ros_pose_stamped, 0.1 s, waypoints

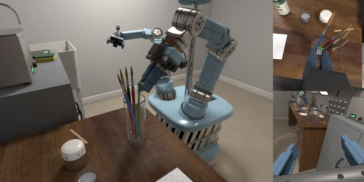R 374 -313 161, 42 90 -7, 85 -37 37, 94. L 569 466 184, 70 7 -71, 5 -100 -5, 11. Camera 789 877 391, -38 -82 -43, -89 44 -5
right_pose: {position: {x: 0.3737, y: -0.3128, z: 0.1609}, orientation: {x: -0.532, y: -0.502, z: -0.634, w: 0.250}}
right_gripper: {position: 0.0940}
left_pose: {position: {x: 0.5695, y: 0.4660, z: 0.1840}, orientation: {x: -0.925, y: -0.014, z: -0.377, w: 0.031}}
left_gripper: {position: 0.0112}

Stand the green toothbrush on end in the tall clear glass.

right_pose: {position: {x: 0.3736, y: -0.3130, z: 0.1608}, orientation: {x: -0.532, y: -0.502, z: -0.635, w: 0.250}}
left_pose: {position: {x: 0.5698, y: 0.4649, z: 0.1813}, orientation: {x: -0.926, y: -0.014, z: -0.376, w: 0.032}}
left_gripper: {position: 0.0003}
